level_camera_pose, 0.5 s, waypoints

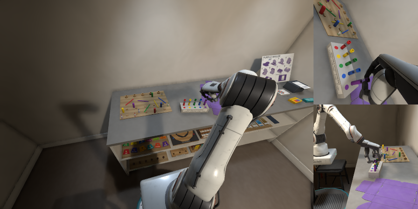R 410 604 704, 24 94 24, -55 -7 83, 2, tips 25 49 154, 26 80 157, 9 64 89, -15 61 79, -31 59 72. Base. Camera 1520, 0 69 72, 100 0 0
R603651426524594524445493583002t500500500i500500500m500500500r500500500l500500500 B500500500

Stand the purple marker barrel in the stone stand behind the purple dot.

R602657426525594524445493583000t501505499i501494497m500499501r500501500l501500500
